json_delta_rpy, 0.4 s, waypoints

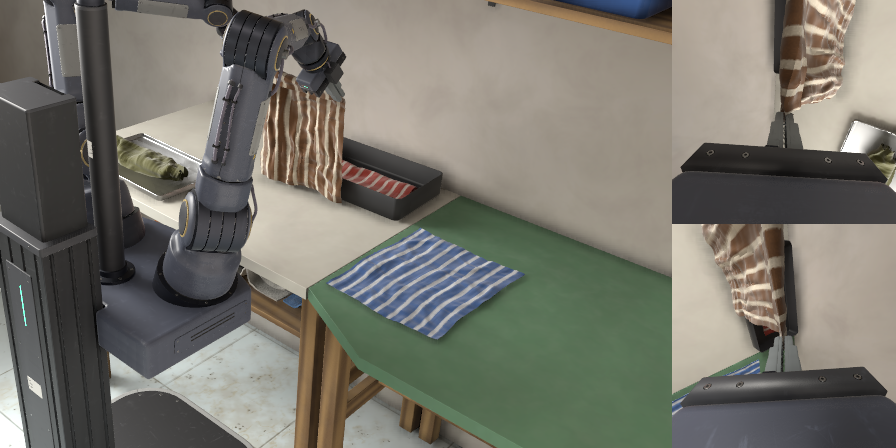R 522 -99 293, 65 1 -76, 76 1 65, 2. L 520 131 293, 65 0 -76, -76 -1 -65, 2. Base. Camera -826 -1169 919, 69 54 -49, 64 -77 7

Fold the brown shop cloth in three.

{"right": {"position": {"x": -49.4, "y": -0.7, "z": -28.5}, "rotation": {"roll": -0.5, "pitch": 10.7, "yaw": 0.0}, "grip": 0.00}, "left": {"position": {"x": -49.2, "y": -0.2, "z": -28.1}, "rotation": {"roll": 0.2, "pitch": 10.6, "yaw": 0.0}, "grip": 0.00}}
